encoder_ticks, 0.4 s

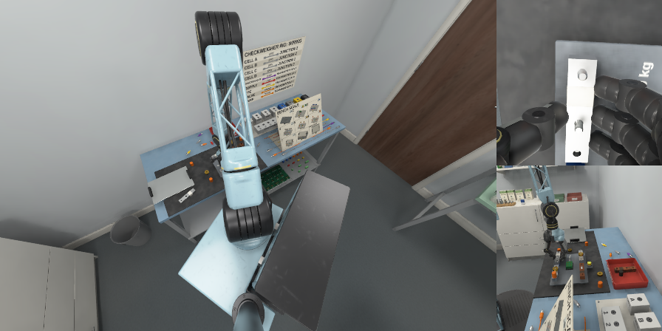R joints 49 44 6 130 -34 7 18, 399 -329 64, 1 0 -100, 87 -49 1, 19, tips 0 -22 175, 30 20 178, 0 20 178, -30 20 178. Torso joints 627. Base. Camera -24 140 968, 28 -50 -82, -87 -49 0
2610,2553,2113,3523,1657,2126,2257,19,0,-22,175,30,20,178,0,20,178,-30,20,178,627,0,0,2048

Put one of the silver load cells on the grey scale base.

2608,2555,2111,3524,1657,2124,2258,25,0,-26,176,30,24,178,0,24,178,-30,24,178,627,0,0,2048
